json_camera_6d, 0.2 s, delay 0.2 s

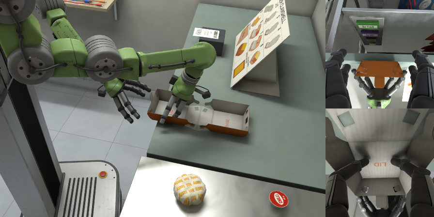R 33 -2 1097, -35 63 69, -24 66 -72, 43, tips 19 -29 146, 18 30 147, -18 91 138, -18 -90 137. L -85 -16 1120, 72 61 32, 23 -65 72, 126, tips 18 74 147, 18 -74 146, -18 -73 147, -18 74 147. Base. Camera 1616, 3 -73 -68
{"right": {"position": [0.033, -0.002, 1.097], "rotation": [0.906, 0.417, 0.079, -0.239, 0.655, -0.716], "gripper": 0.043, "thumb": [0.019, -0.029, 0.146], "index": [0.018, 0.030, 0.147], "middle": [-0.018, 0.091, 0.138], "ring": [-0.018, -0.090, 0.137]}, "left": {"position": [-0.085, -0.016, 1.120], "rotation": [-0.650, 0.446, 0.615, 0.232, -0.655, 0.720], "gripper": 0.126, "thumb": [0.018, 0.074, 0.147], "index": [0.018, -0.074, 0.146], "middle": [-0.018, -0.073, 0.147], "ring": [-0.018, 0.074, 0.147]}, "base": [0.000, 0.000, 0.000]}

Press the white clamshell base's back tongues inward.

{"right": {"position": [0.040, -0.017, 1.080], "rotation": [0.901, 0.424, 0.088, -0.239, 0.657, -0.715], "gripper": 0.043, "thumb": [0.019, -0.029, 0.147], "index": [0.018, 0.030, 0.148], "middle": [-0.018, 0.091, 0.138], "ring": [-0.018, -0.090, 0.138]}, "left": {"position": [-0.084, -0.016, 1.121], "rotation": [-0.651, 0.446, 0.614, 0.232, -0.654, 0.720], "gripper": 0.126, "thumb": [0.018, 0.074, 0.147], "index": [0.018, -0.074, 0.146], "middle": [-0.018, -0.073, 0.147], "ring": [-0.018, 0.074, 0.147]}, "base": [0.000, 0.000, 0.000]}
